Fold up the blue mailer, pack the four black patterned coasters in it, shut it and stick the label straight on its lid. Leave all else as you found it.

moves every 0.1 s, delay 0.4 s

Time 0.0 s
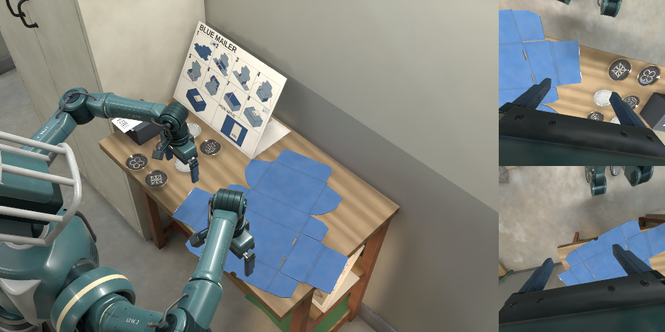C550 R492783415500600500431500572110e473728342 L452803501499600500431500572110e381758522

hold
R500497500 L500497500
R500490500e500491500 L500490500e500491500
R500482500e500482500 L500482500e500482500
R500477500e500478500 L500477500e500478500
R500477500e499478500 L500477500e500478500
R500479500e500479500 L500479500e500479500
R500485500e501482500 L500485500e500482501
Re501490500
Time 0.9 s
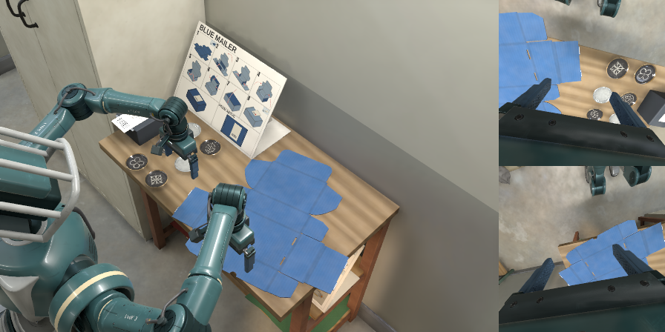C550 R492777415500600500431500572110e473724342 L452797501499600500431500572110e381754522

hold
hold
hold
hold
hold
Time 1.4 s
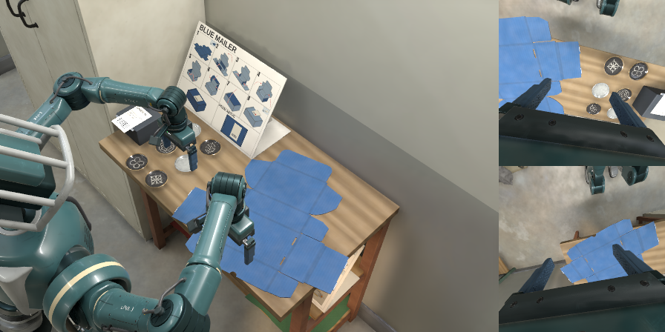C550 R492770415500600500431500572110e473714342 L452789501499600500431500572110e381745522

B500498501
B500495502
B501491504
B501488506
B501485507
B501481509
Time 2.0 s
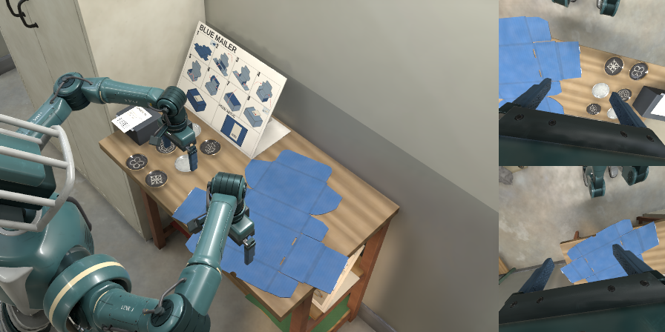C550 R492770415500600500430500572110e474714342 L452789501499600499431500572110e381745522

B502478510
B502476511
L500500500 B502473512
B503471514
B503469515
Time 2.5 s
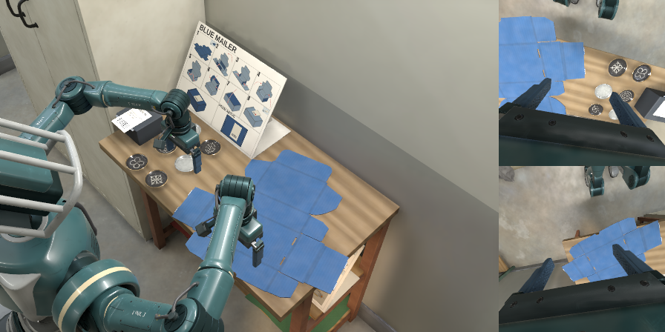C550 R497769413500600500429500570110e480714339 L455789498500600499429500570110e384745517

B503467516
B503465517
B503464517
B503463517
B503462517
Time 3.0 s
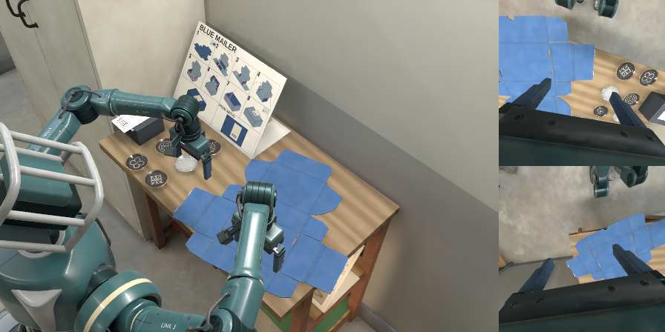C550 R509770409500600500425500567110e495714335 L462789492499600499426500567110e390745508

B503462518
B503462518
B503463518
B503463517
B503464517
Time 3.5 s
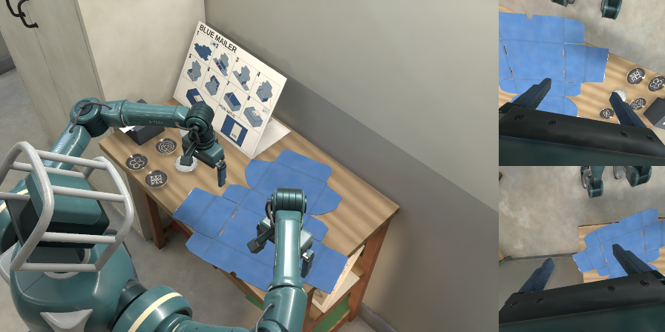C550 R525770405500600500421500561110e520714329 L473789483500600499421500561110e401745493

B503466516
B503467515
B503469514
B503472514
B502474512
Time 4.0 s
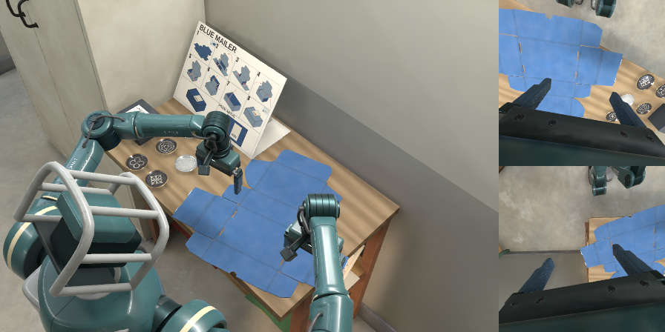C550 R541770402500600500417500555110e540714326 L483789477500600499417500556110e410745482

B502477511
B501480510
B501483508
B501486506
B501489505
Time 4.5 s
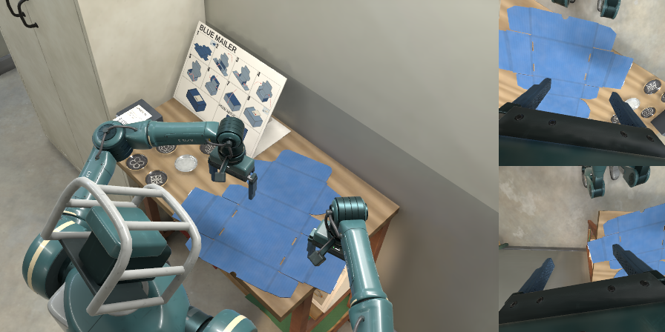C550 R553770400500600500414500551110e556714325 L492789472500600499414500551110e418745474

B501492504
hold
hold
hold
hold
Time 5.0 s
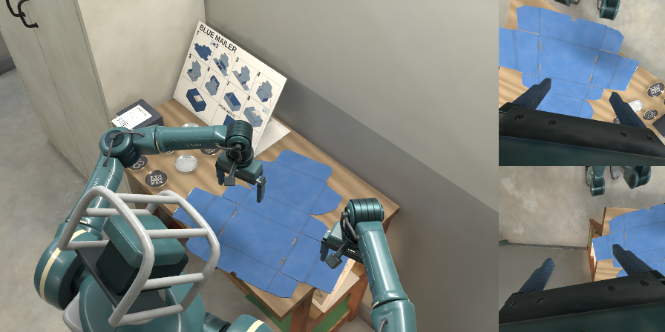C550 R559770400500600500413500549110e563714324 L496789470500600499413500549110e422745470

hold
hold
L500500499
L502501497498499499500
L504501494496497498500
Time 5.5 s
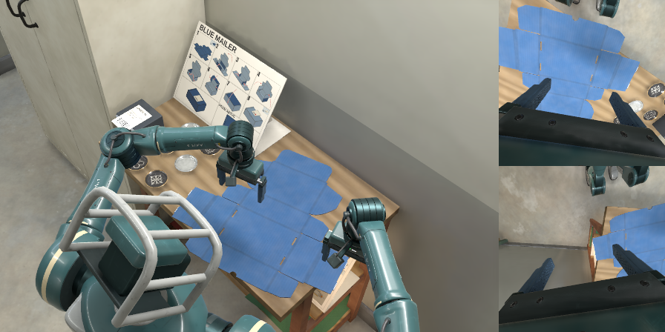C550 R560770400500600500413500549110e563714324 L496789470500600499413500549110e422745470

L505502491494495497500e498499500
L507502488492493496500e497501501
L509501485490492495500e497502501
L511500481487490494500e496501501
L512499479485488494500e496505502
L514496477482486494500e495505502
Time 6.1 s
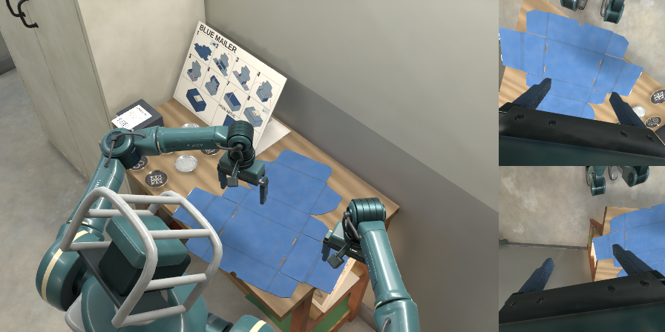C550 R560770400500600500413500549110e563714324 L498789467503600494411505545110e422745470

L516494476479483494500e495505502
L517489476477481494500e494503502
L519485475475480495500e494504502
L520480476472478497500e495506502
L521476480468476499500e494506502
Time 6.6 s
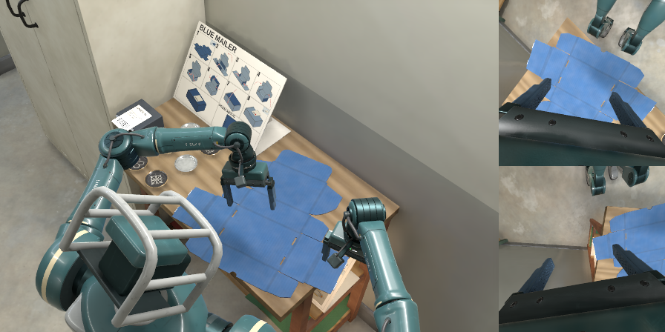C550 R560769400500600500413500549110e563714324 L504789457517594471405524521110e420747471

L522472485465474500500e493508503
L524466491462473501500e493508503
L525461498459472502500e491506502
L525460507459472502500e491506502
L523460514463473501500e490505502
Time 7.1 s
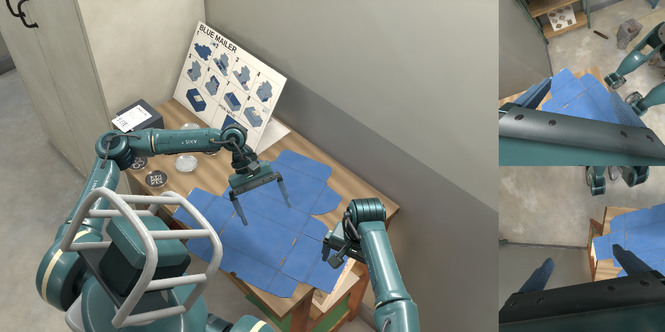C550 R560770400500600500413500549110e563714324 L515780444542569441410527467110e417749472

L519463520468474499500e489503502
L515467523473475497500e487502502
L510469527476476495500e486499501
L506472529478476495500e486501501
L502477532479476496500e486502501
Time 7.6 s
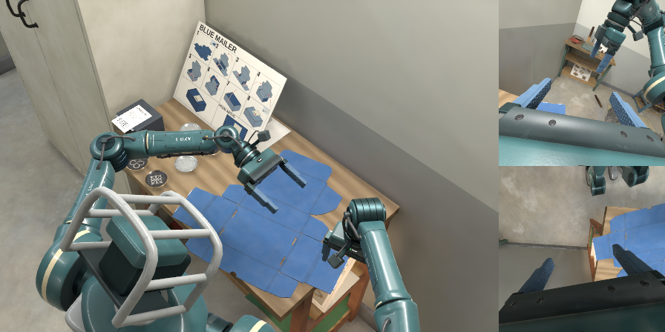C550 R560769400500600500413500549110e563714324 L530757446578519441445475420110e411752473

L496480534478476497500
L492485536477476497500
L487490536477476497500
L483496536477476498500
L478500536478476499500
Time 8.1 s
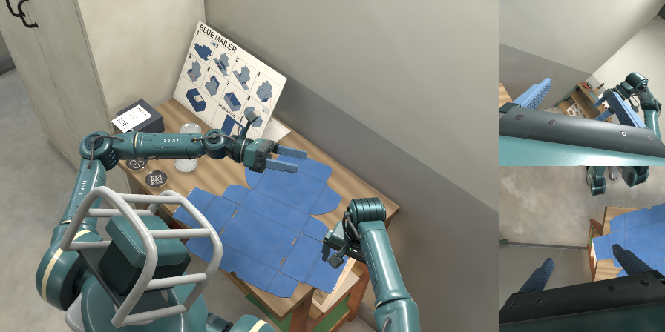C550 R560769400500600500413500549110e563714324 L533743460597495476477444420110e406752473

L473506535479476499500
L469511532479476499500
L466517532477475500500
L463524532473474500500e492497498
L462536535466472499500e493498499
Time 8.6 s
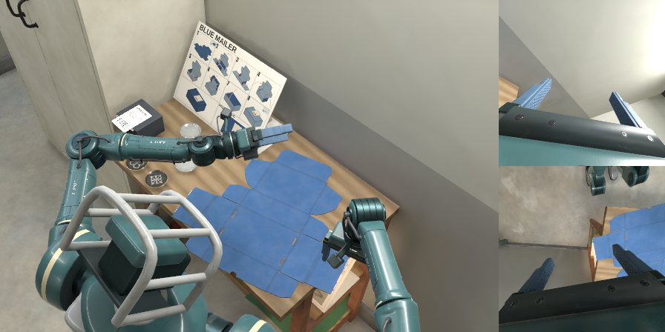C550 R560770400500600500413500549110e563714324 L523739482595492530508413452110e396751473

L462548536459470498500e498500500
L465553531457469496500e503497500
L469553522458470496500e506496500
L472548512461471496500e506499501
L472544504464471497500e508500501
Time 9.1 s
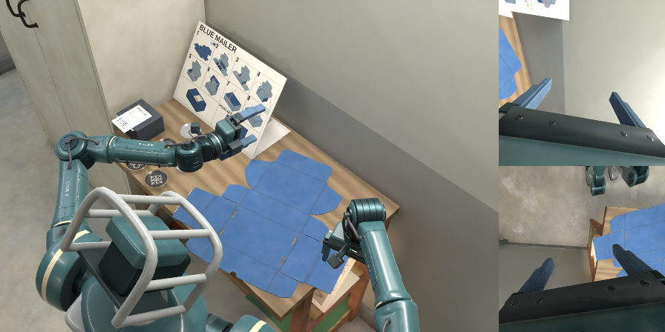C550 R560769400500600500413500549110e563714324 L503753500569520569516402512110e392751472

L473540498467471498500e506497500
L475534493471472499500e506497500
L477528489473473500500e507501501
L480526487475474500500e505503501
L484523487478476500500e503500500
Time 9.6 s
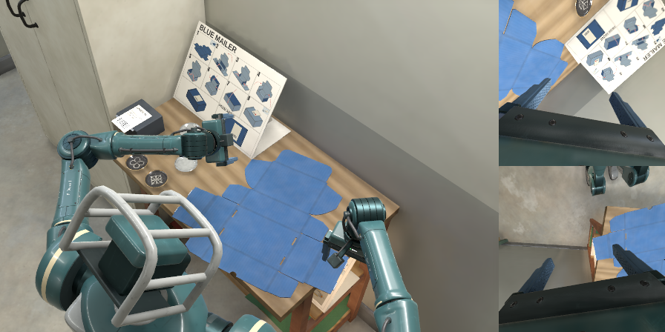C550 R560770400500600500413500549110e563714324 L486781507532570564482438576110e394750473

L486520486480478500500e503500500
L489517487481479500500e504504501
L492515489483481500500e504504501
L494513490486483500500e501502500
L495510491488485500500
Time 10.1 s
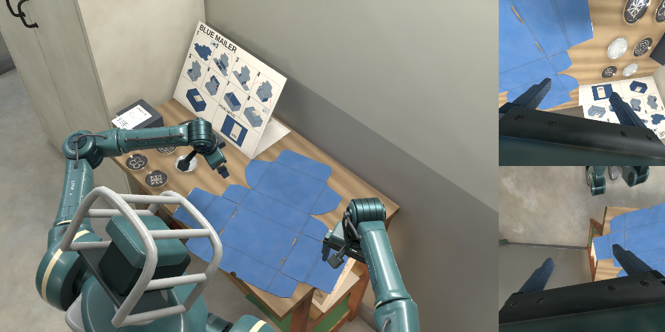C550 R560770400500600500413500549110e563714324 L476794502509593537444474579110e397751473

L496507493490488500500
L498506494492490500500
L499504496495493500500
L499502498497496500500
hold
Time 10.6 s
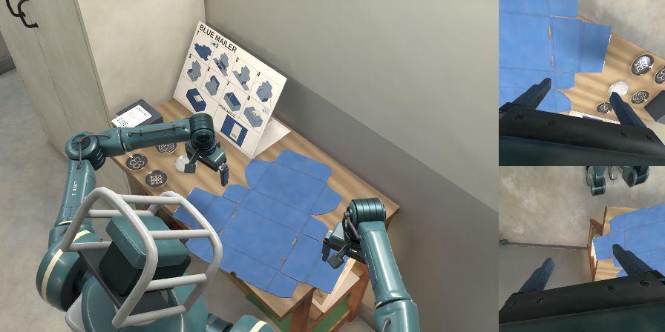C550 R560770400500600500413500549110e563714324 L471802495501600507418496557110e398753473

L500501500
hold
hold
hold
hold
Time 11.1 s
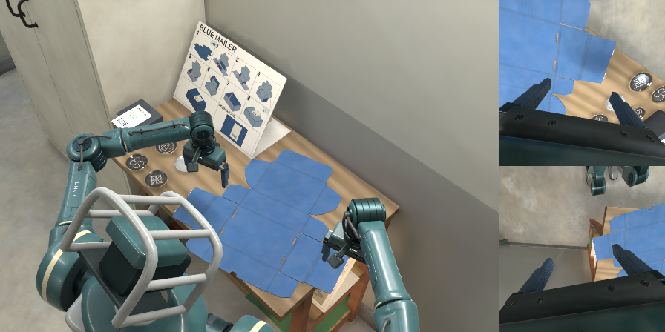C550 R560770400500600500413500549110e563714324 L470804493500600500413500549110e398754473

R499500500501502502500
R497501501503505504500
R495501502504509506500e500502493
R492501503505512509500e499501492
R490500505507515513500e501505489
R488498506508518516500e502509486 L500500500
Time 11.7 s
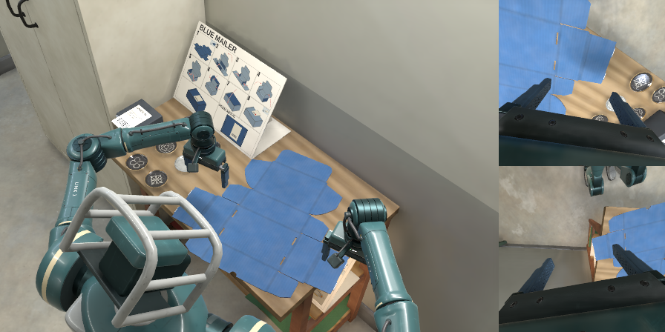C550 R559770400498600501414497551110e563714324 L470804493500600500413500549110e398754473

R487496508508522519500e502510484
R486493511509525523500e502513483
R486489514509528527500e502515482
R488484516508530531500e502517482
R491479518507532536500e503520482
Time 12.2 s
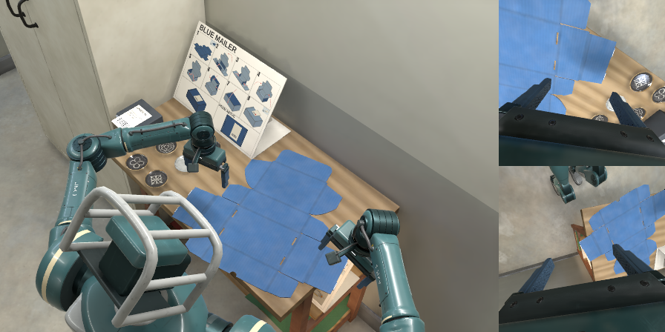C550 R553769403474595519440469574110e564718317 L470804493500600500413500549110e398754473

R495474520506533541500e504523483
R500469521504532545500e505526485
R507467521501531550500e505527487
R515466520499530556500
R523468520497528561500
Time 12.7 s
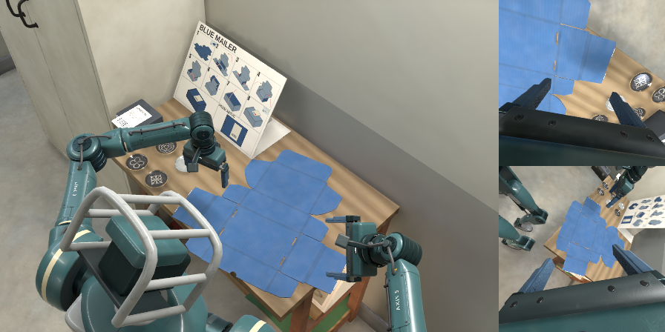C550 R548759412445562556520444581110e565728307 L470804493500600500413500549110e398754473

R530473519495524565500e507533495
R536482519493520569500e508535499
R538492520491515572500e509534505
R537505523489511574500e510531510
R532519526486508576500e510529514
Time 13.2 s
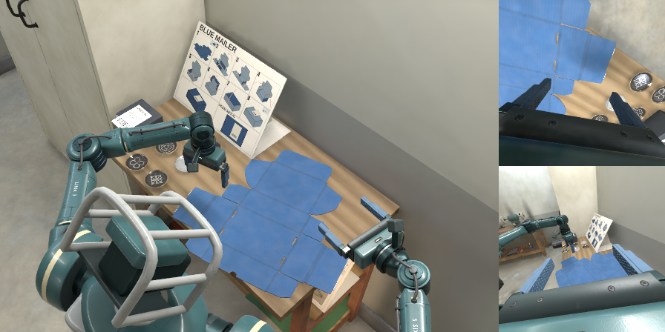C550 R558742423451503587586517548110e568744302 L470804493500600500413500549110e398754473

R522532529484504576500e511529518
R510544531482501575500e510525522 Le500499499
R497553533478500574500e510520527
R483560534474500571500e510518531
R472566532469501565500e510513536
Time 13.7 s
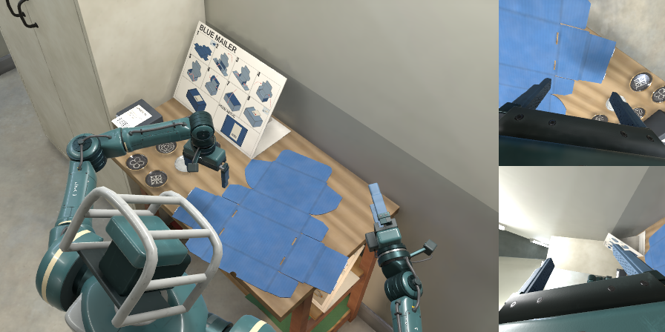C550 R575748437488483598494598516110e574762308 L470804493500600500413500549110e398754473

R469565526466503556500e508508538 Le500496499
R469559519465504545500e507503538
R473551513466506533500e505499539
R479542508467507523500e503497538
R485535504468508516500e501495538
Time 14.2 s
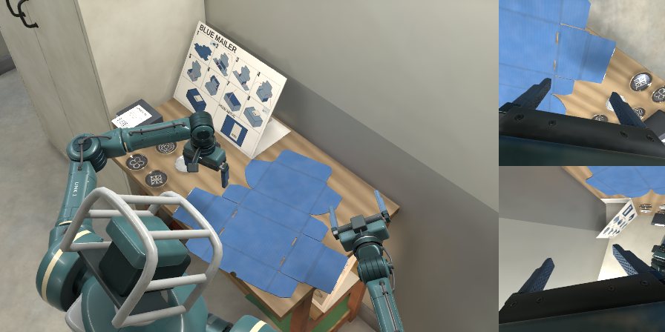C550 R565781454490527596403520484110e579770326 L470804493500600500413500549110e398754473

R490528500470508510500e499493537
R494522497472508506500e498489534
R497516495474508503500e497486531
R499510493476508501500
R500505492478508500500
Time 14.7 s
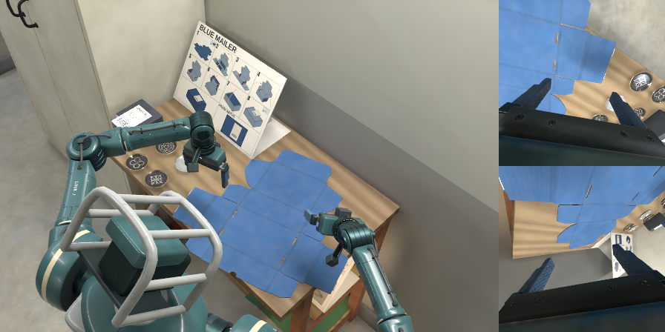C550 R554803457482569570404473501110e580769343 L470804493500600500413500549110e398753473

R500501491480508498500
R501498490482508497500e493485522 Le500499500
R501496490484507497500e493483520
R501494491486506496500e493486518
R501493492488506496500
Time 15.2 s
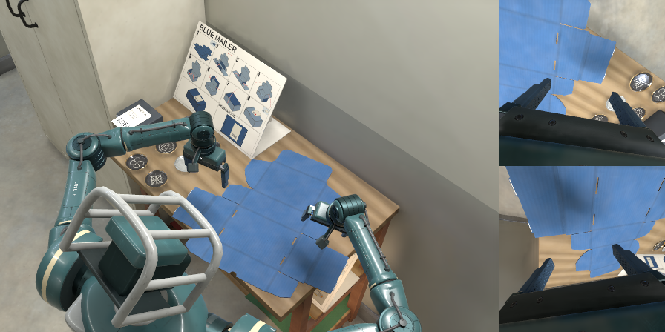C550 R553809453488594531407478531110e577762363 L470804493500600500413500549110e398753473

R501493493490505497500
R501495494492504497500
R501495496494503498500
R501496497496502498500
R501498498498501499500
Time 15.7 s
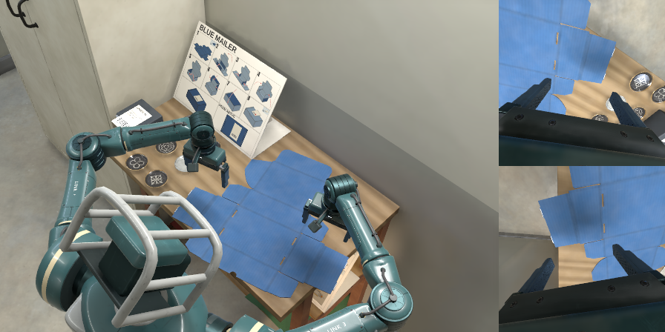C550 R554805448497600507411494545110e574755372 L470804493500600500413500549110e398753473

hold
R500500500
hold
hold
R502505505500500500460 L502505504500500501460
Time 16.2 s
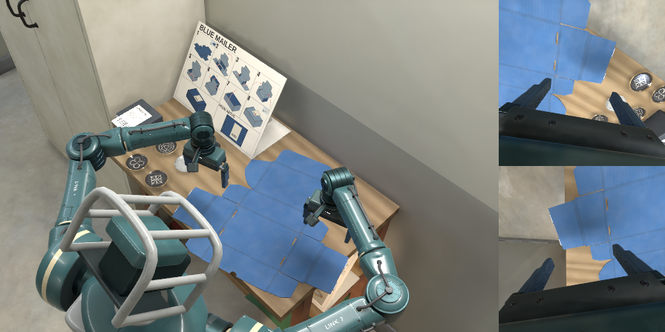C550 R554804447500600500413500549110e573753374 L470804493500600500413500549110e398753473

R505511510500500500460 L505511509499500501460
R508517514500500500460 L508517513499500500460
R509519516500500500460 L509519516500499500460
R509520517500500500460 L509520517500500500460
R509521517500500499460 L509521517500500500460
R509522516500500499460 L509522515501500500460
R508522514500500500460 L508523513501500500460
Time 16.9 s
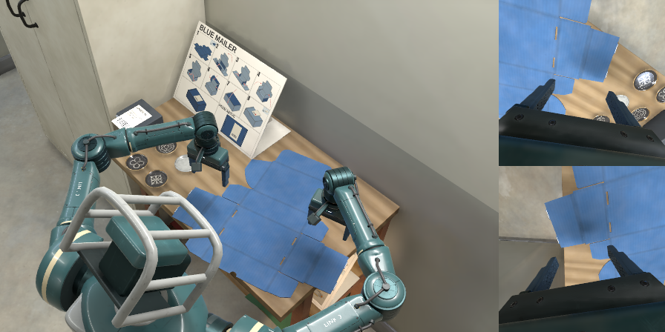C550 R557809452500600500413500549083e571756378 L473809498500600499413500549087e403756474

R507522511501500500460 L506522511500500500460
R505520509501500500460e495506507 L504520509500500500460
R503515506500500500466 L503515506500500500463
R502510504 L502511504e503502498
R501505502
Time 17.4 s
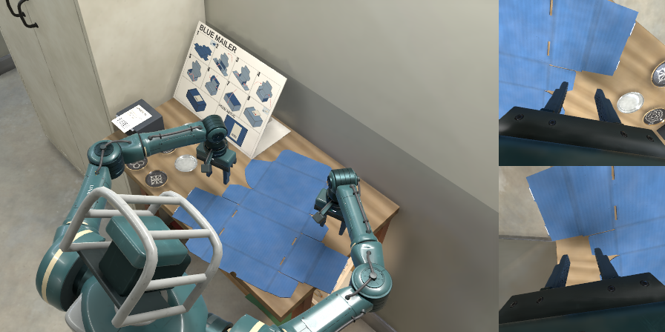C550 R561820459500600499413500549043e567761385 L477820506499600500413500548046e410761474

hold
hold
L500500500
L500500500
hold
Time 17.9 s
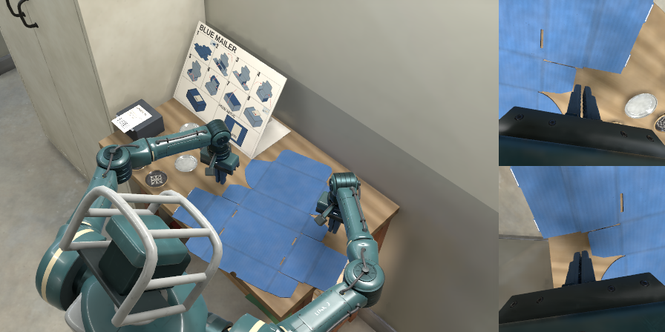C550 R562827462500600499413500549000e564763388 L479827509499600499413500548001e414764473

R500506499 L499505500
R500517498 L498514499
R500523498 L498519499
R499519499 L499517500
R499513500 L500513500
R500509500 L500508500
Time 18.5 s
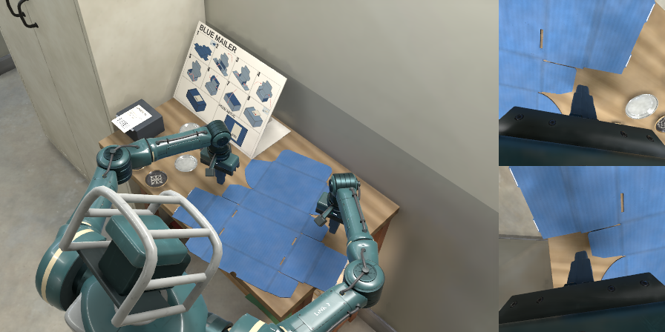C550 R562829462500600500413500549000e564765388 L478829508499600499413500548000e413766473

R501506500 L500505500
L500505500500500500500
hold
hold
R500504500 L500503500
